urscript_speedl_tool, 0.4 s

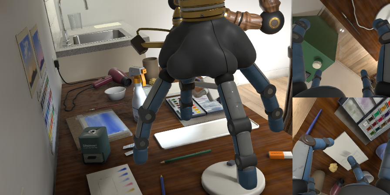R 121 388 1472, 0 100 0, -98 -1 -19, 60, tips 0 -40 179, 146 0 157, 0 40 179, -146 0 157. L 69 237 448, 0 100 0, -23 0 97, 195, tips 0 110 179, 110 0 179, 0 -110 179, -110 0 179. Base. Camera 526, -4 34 94, 99 12 0

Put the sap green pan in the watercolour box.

speedl(in_tool([-0.012, -0.009, -0.007, 0.00, 0.00, 0.00]), a=5) # right
rq_move(177) # right
set_thumb([0.000, 0.000, 0.000]) # right
set_index([0.000, 0.000, 0.000]) # right
set_middle([0.000, 0.000, 0.000]) # right
set_ring([0.000, 0.000, 0.000]) # right
speedl(in_tool([0.000, 0.000, 0.000, 0.00, 0.00, 0.00]), a=5) # left
rq_move(0) # left
set_thumb([0.000, 0.000, 0.000]) # left
set_index([0.000, 0.000, 0.000]) # left
set_middle([0.000, 0.000, 0.000]) # left
set_ring([0.000, 0.000, 0.000]) # left
set_base([0.000, 0.000, 0.000])
